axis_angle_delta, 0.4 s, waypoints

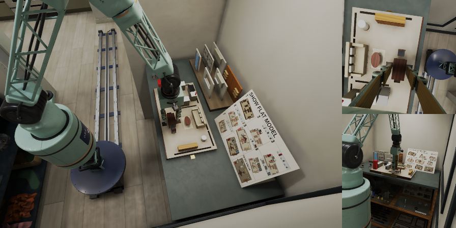R 676 -102 89, 1 0 -100, -100 8 -1, 57. Base. Camera 540 -605 949, 14 52 -84, 96 -28 -1

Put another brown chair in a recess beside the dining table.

position: 0.7 2.6 8.1; rotation: -0.10 0.99 0.00 0.5; gripper: 4.2
base: 0.0 0.0 0.0
